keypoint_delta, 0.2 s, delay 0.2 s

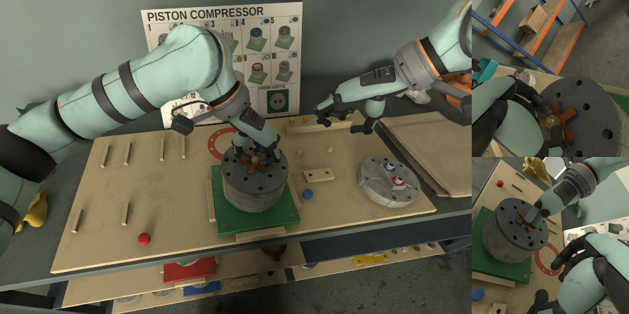R 177 261 270, 0 100 0, -95 -1 32, 18, tips 14 18 90, 14 61 91, 5 37 63. L 38 324 247, -1 100 0, -96 -1 27, 5, tips 15 -26 90, 15 -50 92, 5 -37 54. Base. Head -1 37. Camera 460, 0 78 63, 100 0 0

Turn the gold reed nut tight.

R500500500504499498495499501t500500500i500500500m500500500 L497500501501499475501499522t500503500i499496500m500500501 B500500500
